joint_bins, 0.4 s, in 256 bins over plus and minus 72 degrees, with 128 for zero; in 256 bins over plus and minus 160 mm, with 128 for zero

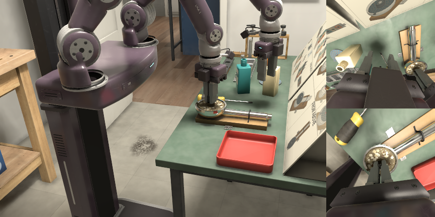R joints -43 33 24 95 0 28 154, 354 82 78, 0 0 -100, 93 -37 0, 10. L joints 3 38 16 83 0 44 -32, 517 212 126, -1 0 -100, -48 -88 1, 45. Torso joints 729. Base. Camera 618 -927 577, -36 82 -45, 93 37 -7

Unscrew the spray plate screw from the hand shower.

128 127 129 128 128 128 40 0 128 128 128 128 128 128 128 123 128 128 128 128
